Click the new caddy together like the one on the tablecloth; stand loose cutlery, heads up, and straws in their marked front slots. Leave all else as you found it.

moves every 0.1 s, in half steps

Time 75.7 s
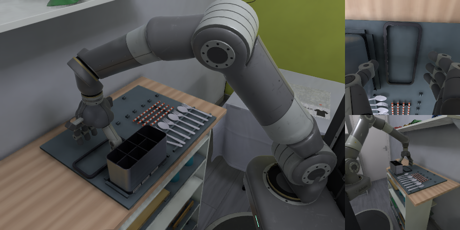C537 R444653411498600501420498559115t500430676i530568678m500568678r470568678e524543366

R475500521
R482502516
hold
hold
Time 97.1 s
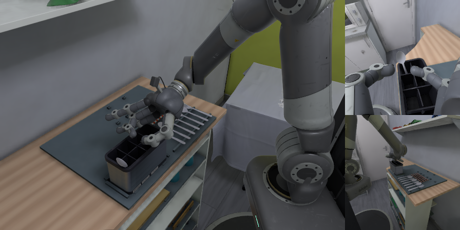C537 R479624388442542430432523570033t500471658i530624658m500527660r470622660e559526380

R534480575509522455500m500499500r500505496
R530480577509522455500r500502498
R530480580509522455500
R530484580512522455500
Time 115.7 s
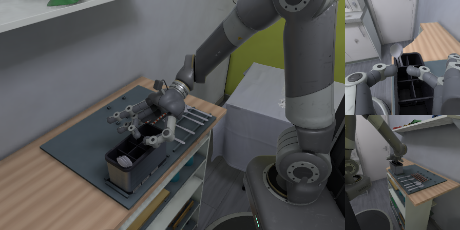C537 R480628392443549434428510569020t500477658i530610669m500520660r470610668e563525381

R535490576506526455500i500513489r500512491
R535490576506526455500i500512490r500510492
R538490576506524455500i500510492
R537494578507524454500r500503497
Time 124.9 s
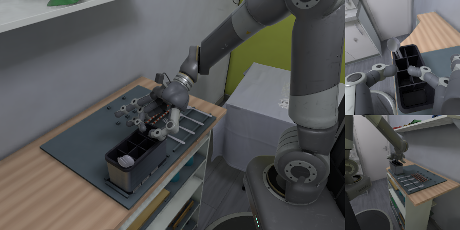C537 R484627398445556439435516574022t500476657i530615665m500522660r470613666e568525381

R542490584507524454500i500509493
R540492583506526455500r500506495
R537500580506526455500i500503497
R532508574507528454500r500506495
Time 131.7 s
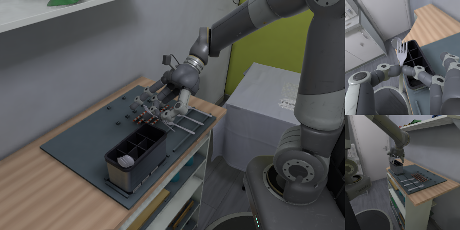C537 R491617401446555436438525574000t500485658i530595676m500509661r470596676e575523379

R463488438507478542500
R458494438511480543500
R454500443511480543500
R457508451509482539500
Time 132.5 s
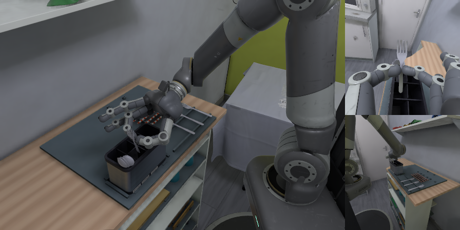C537 R476623383441535427419483557000t500485658i530595676m500509661r470596676e562526383

R499552510t500504498i500499500m500493496r500498500
R498544509t500503498i500501499m500495497r500500499
R501528506t500503499i500506497m500496498r500505497
R500516503i500509496r500509496
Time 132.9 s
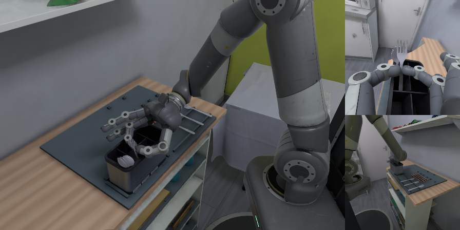C537 R476633384441534427419483557000t500485658i530596675m500509661r470596675e553530388

R502508501i500509496r500509496
Ri500506497r500507497
hold
Ri500503498r500503498
Rt500502499i500501499m500497498r500501499
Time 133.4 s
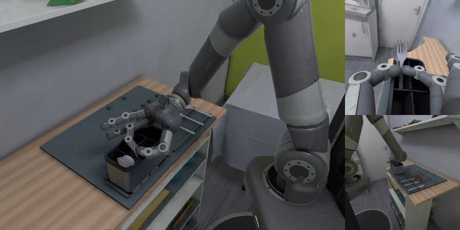C537 R476634385441535427420483557000t500486658i530606671m500509661r470606671e552530389

Rt500501500i500499500m500499500r500499500
R502498504t500499500m500501500r500499501
R509492511501502493500t500498500i500499501m500502500
R516486518499506486500t500496500m500504500
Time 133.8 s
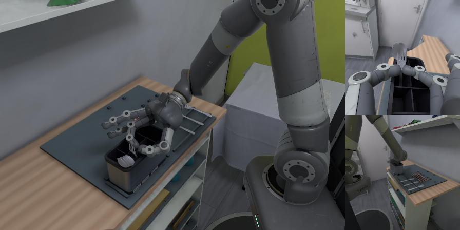C537 R478633386442537428420486558002t500485658i530605671m500510661r470606671e554529388

R524478531498512475500t500490500i500508495m500512500r500507495
R530476546498516465500i500514491m500512500r500513491
R532478553502520460500i500515489m500509499r500514490
R528484554503524459500i500512491r500512491
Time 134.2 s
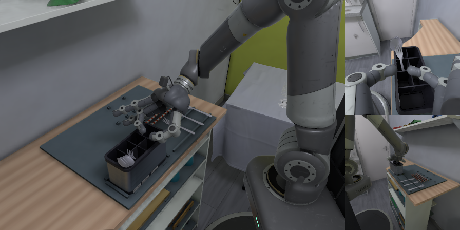C537 R484628397444552436428507569022t500476658i530619662m500521660r470618663e564526383

R523488556505528457500t500499500i500506495r500507494
R524490559505528457500r500505496
R522490558505528457500i500504496
R521494556505528457500
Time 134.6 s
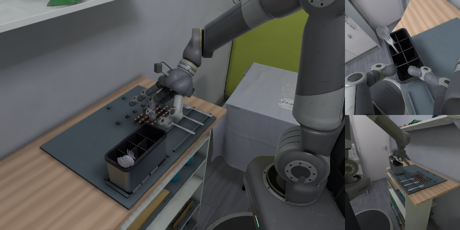C537 R489626410452571449450525583023t500475658i530623658m500522660r470624657e573524379

R519498555506526455500
R521506556506528455500
R522516558509532461500i500501499
R524522559511534465500
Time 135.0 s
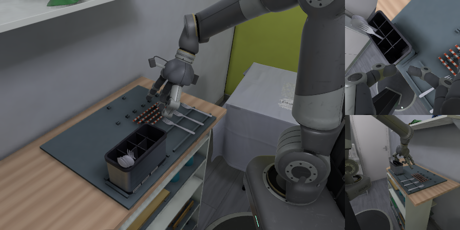C537 R495629423466587463481532593024t500475658i530624657m500522660r470624657e572524379

R524532559513538469500
R524542559516540472500
R525548557516540472500
R523552556516540472500
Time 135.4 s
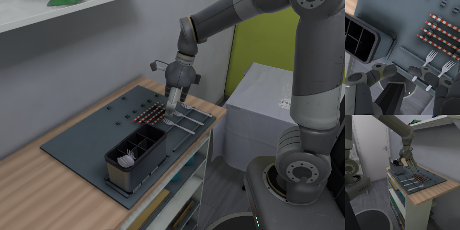C537 R501638437478596481517523596024t500475658i530625657m500522660r470624657e569524380

R522556558517540470500
R523558553517540470500
R517558543517538473500
R511556530516536477500
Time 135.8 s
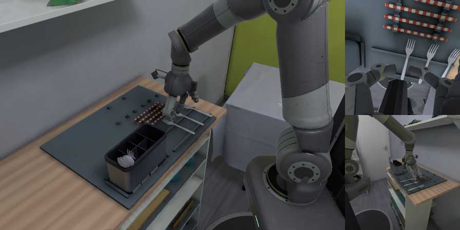C537 R505651448496600497548504588024t500475658i530625657m500522660r470624657e558527383

R507546516516528484500
R503532505512518489500
R500516500
hold
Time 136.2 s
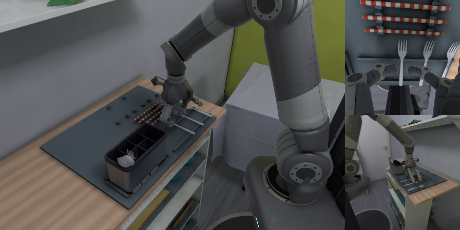C537 R506657450503600504558495582024t500475658i530625657m500522660r470624657e551529383

R501500498
hold
hold
hold
R500514500t500505500m500495500
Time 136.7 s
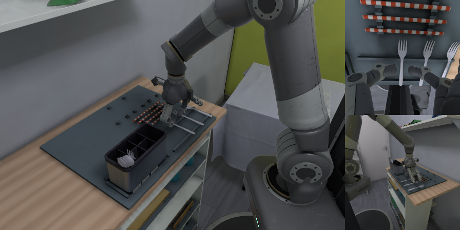C537 R506656450503600504557495582024t500475658i530625657m500522660r470624657e551529383

R500528500
R500530500t500505500
R502524501t500504500m500495500
R502514501502500501500t500503500m500495500
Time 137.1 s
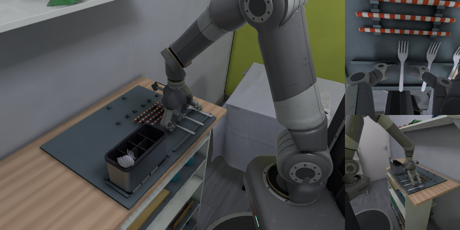C537 R506662450503600504557495582013t500480658i530625657m500517660r470624657e547531384

R500506500t500503499m500495500
Rt500503500m500495500
Rt500504500m500495500
R500502500t500504500m500495500
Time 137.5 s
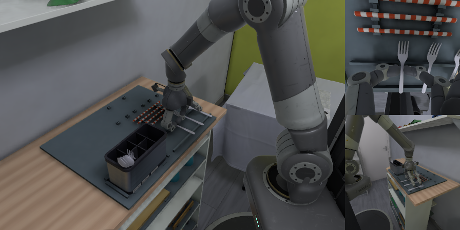C537 R506663450502600504557495582004t500484658i530625657m500511660r470624657e547531384

R500500500t500504500m500496500
R500494500t500504500m500497500
R500484500t500500499i500499501m500498498
R500466500t500501498i500496504m500495496r500498502
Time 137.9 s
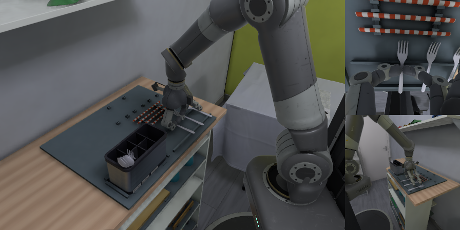C537 R506661450503600504557495582000t500486659i530625657m500509661r470624657e548530384

R500456500t500503497i500493506m500492495r500493506
R502470501i500493506m500494496r500491507
R500490500t500502498i500492506m500497498r500491507
Ri500492506m500498499r500492506
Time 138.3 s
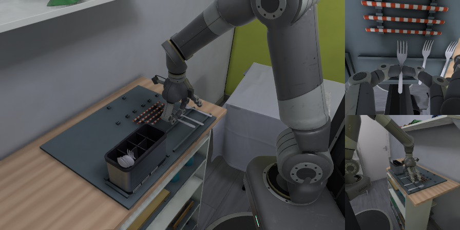C537 R506655450502600504557495582000t500485658i530617663m500508660r470616664e552529382

Ri500492506r500493505
R500498500i500493505
R500492500496494505500m500497499r500498501
R500482497491486511500i500499501r500499500
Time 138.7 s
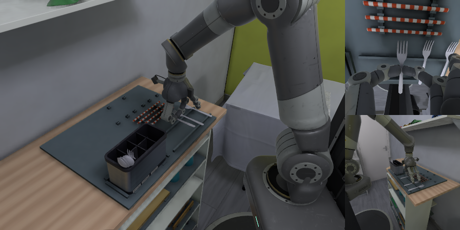C537 R506654450501600503556497583000t500485657i530609669m500509660r470609669e553528383

R502470494485476518500i500499500r500499500
R502462491479466525500t500502499i500499500m500496498r500496502
R501460490477462528500t500503499i500498501m500495497r500494504
R499460489476464529500i500494503m500494497r500492505
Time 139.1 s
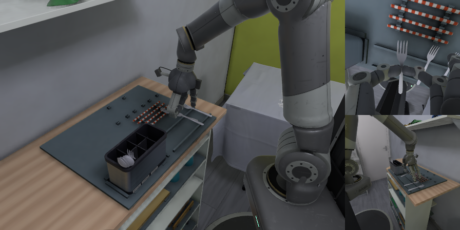C537 R506647448485598488534517593000t500485657i530607670m500509660r470606670e560527385

R497460485476464529500t500504498i500492504m500493496r500492505
R495460478478464529500i500492504
R491454461483464533500i500492504
R488448446486466538500t500505497m500492496
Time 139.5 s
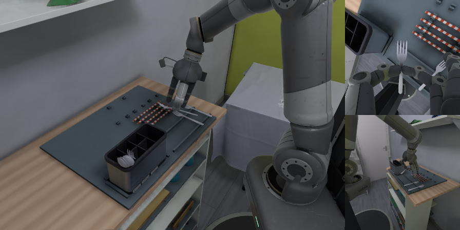C537 R504637442470589467501535594000t500485658i530599674m500508660r470599675e564526388

R485448430488468539500r500499500
R480454421491470539500
R477458413491470542500
R476458410491470542500r500497501
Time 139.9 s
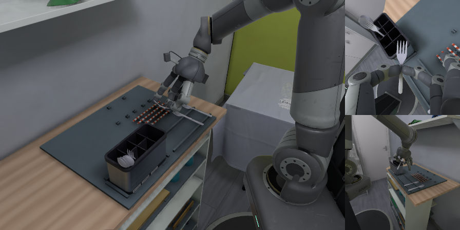C537 R500626424454575452467536587000t500485658i530595676m500508660r470597675e572524383

R475460411489470541500
R472464412491470539500
R467470418494470542500
R463476420495472543500
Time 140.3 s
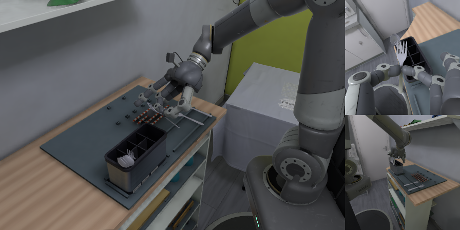C537 R493617405446556437438525575000t500485658i530595676m500508660r470595676e575524379

R456484424502476544500
R451492428507478545500
R449500434508480546500
R451510443508482543500
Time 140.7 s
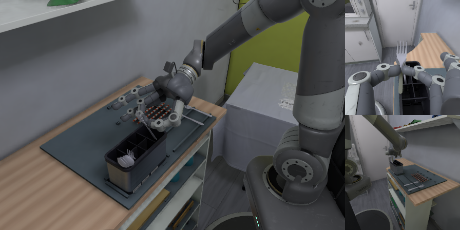C537 R483615389441540429422497563000t500485658i530595676m500508660r470595676e572524380

R462524461504486532500
R475540479502492520500
R488554495
R496560505
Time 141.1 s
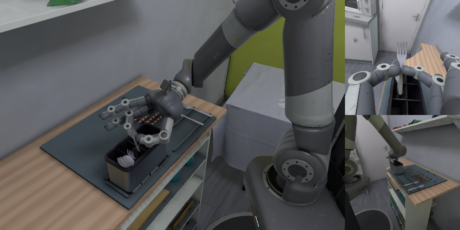C537 R477622383441531426420482557000t500485658i530595676m500508660r470595676e561527386

R498556509500500500500t500504498i500499500m500493496
R501546508t500503498i500501500m500496497r500501499
R501532506t500503499i500505497m500496498r500506497
R500518503i500508496r500508496
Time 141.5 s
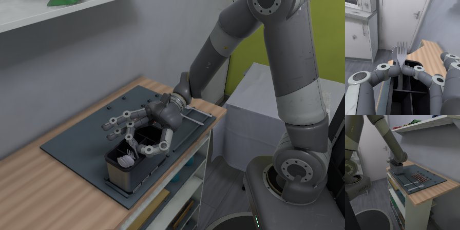C537 R476633385441531426420482557000t500485658i530596676m500508660r470596675e552530392

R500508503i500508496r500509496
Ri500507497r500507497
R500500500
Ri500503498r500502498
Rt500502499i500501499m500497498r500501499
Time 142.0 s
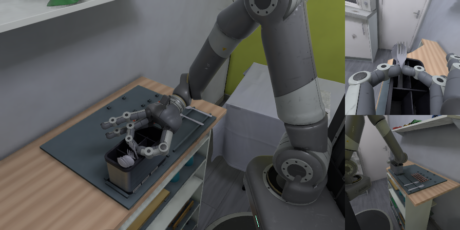C537 R476634385441531426420482557000t500485658i530606671m500508661r470606671e552531392

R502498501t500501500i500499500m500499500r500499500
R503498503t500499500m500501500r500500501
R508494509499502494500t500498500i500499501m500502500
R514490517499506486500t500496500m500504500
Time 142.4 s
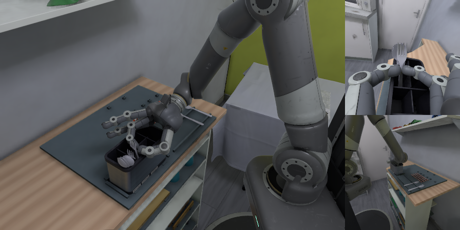C537 R477633386441532426420483557001t500485658i530605671m500509661r470607671e553530392

R524482531499510476500t500491500i500507496m500511500r500506496
R531478541499512467500t500491500i500513491m500512500r500510493
R531478550501518462500t500494500i500515489r500510492
R528484554502522460500i500512491r500510492
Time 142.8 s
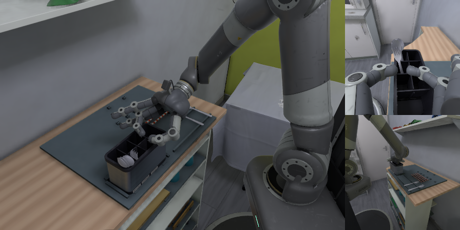C537 R483629395442545432425502566020t500477658i530616664m500520661r470614666e562526386

R526486556503524459500i500508494r500510492
R525490557503524459500i500504496
R525490557506524458500i500502498
R522490558506524458500i500502498r500501499
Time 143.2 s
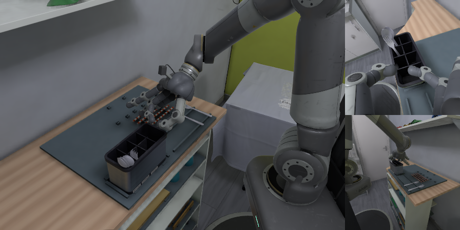C537 R489627408448565444442522579023t500476658i530621660m500522661r470624658e571524381

R522492558505526460500i500503497
R523498556505526460500i500505496
R525504557505526460500r500502498
R525510560506528461500
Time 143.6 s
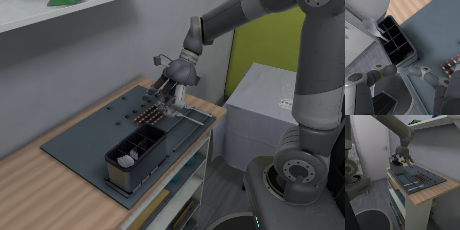C537 R495627422461581456468533589023t500476658i530624658m500522661r470622659e572524381

R529522566510532466500i500501499
R533530569514534470500r500503497
R536538572516536472500
R537546575515538473500
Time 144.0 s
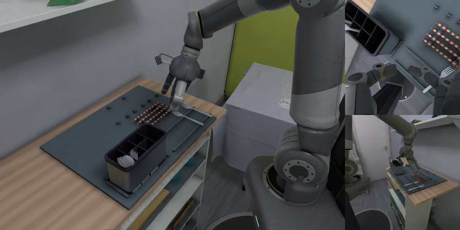C537 R503633438472592473501529596023t500476658i530625657m500522661r470622659e569525382

R536548572515536473500
R536550572516536472500
R533550569516538472500
R531552565517538473500
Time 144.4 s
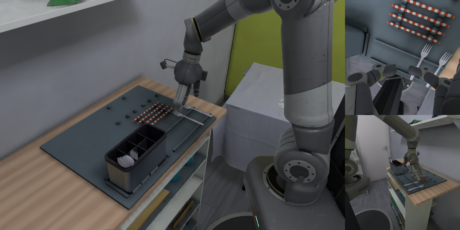C537 R511644454487598489533515593023t500476658i530625657m500522661r470622659e561527387

R525554552518536476500
R517554535518532479500
R510542519516524484500e457514495
R503528505511516491500
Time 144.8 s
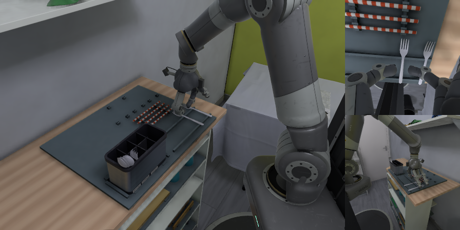C537 R516655464501600502556498583023t500476658i530625657m500522661r470622659e550530388

R501514498505508497500
hold
R500500500
hold
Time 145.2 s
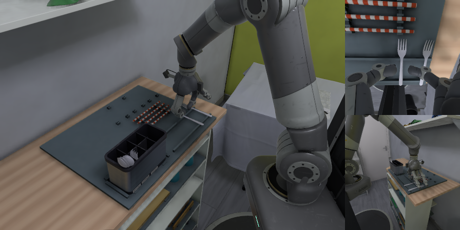C537 R516656464503600504559495581023t500476658i530625657m500522661r470622659e549531388

R498502499t500505500m500495500r500502498
R500516500m500494500
R500528500t500505500
R499528502t500504499m500494499r500503497
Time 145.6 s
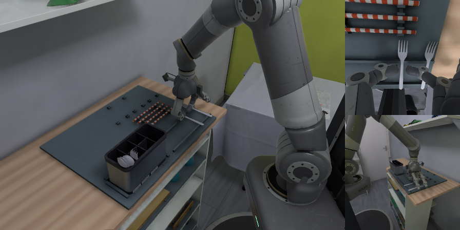C537 R515660464503600504558495581013t500480658i530625657m500517661r470621660e547532389

R500522500m500494499
R501514498t500503500m500494500
R500508500t500503500m500495500
Rt500504500m500495500
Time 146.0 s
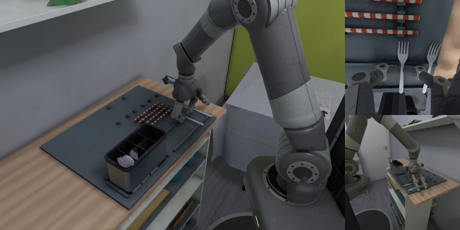C537 R515663464503600504558495581004t500483658i530625657m500510660r470621661e545533390

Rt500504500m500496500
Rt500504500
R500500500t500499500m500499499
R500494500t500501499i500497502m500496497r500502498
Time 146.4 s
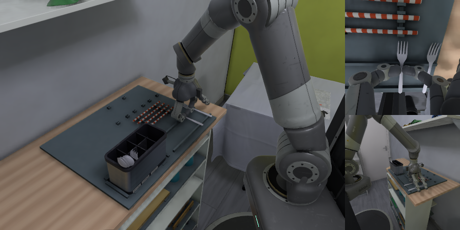C537 R515663464503600504558495581000t500485658i530625657m500509660r470621661e545533390

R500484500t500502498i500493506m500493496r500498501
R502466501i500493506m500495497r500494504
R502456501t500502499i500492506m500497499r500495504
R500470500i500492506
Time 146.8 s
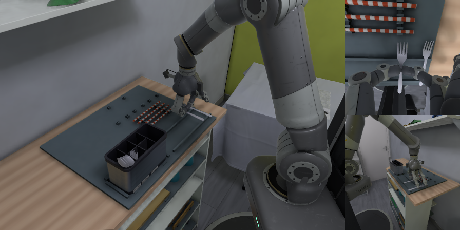C537 R516655464503600504559495581000t500484658i530616664m500508660r470611668e549531388

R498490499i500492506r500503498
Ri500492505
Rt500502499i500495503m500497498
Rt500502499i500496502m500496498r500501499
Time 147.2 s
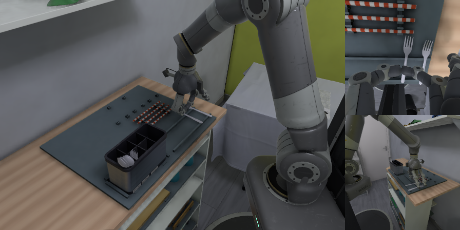C537 R516655464503600504558495581000t500486657i530608670m500506659r470614666e549531387

Rt500503499i500496502r500499501
Ri500495503m500496498r500498501
R498504512500506500500t500501499i500499501m500499499r500500499
R496508530501516498500t500495500i500510494m500507500r500506495
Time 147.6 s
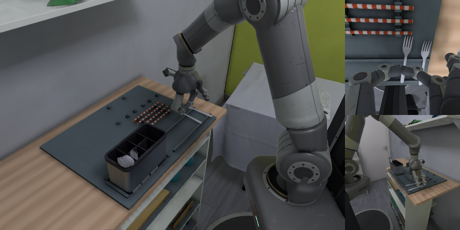C537 R515656466503600504561495579000t500486657i530605671m500506659r470612667e548531388

R495508527501514498500t500490502i500518488m500514501r500512491
R498502512500506500500t500490502m500515501r500511491
Rt500493500i500512491r500507494
R500500500
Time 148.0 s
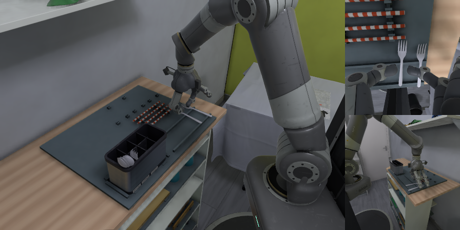C537 R515656468504600504565494576021t500477658i530622659m500521660r470624658e545533390

hold
R500500500
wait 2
R500514500t500502500m500498500
R502528501500502500500t500506500m500495500
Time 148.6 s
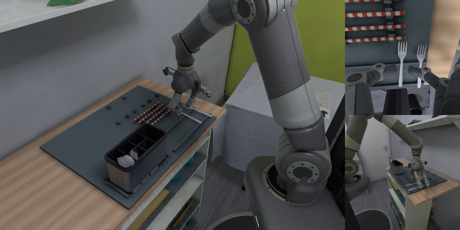C537 R515658468504600504565494576022t500476657i530623658m500522660r470624657e544533390

R502530501
R500522500m500495500
R500512497t500503500m500495500
R500506497t500503500m500495500
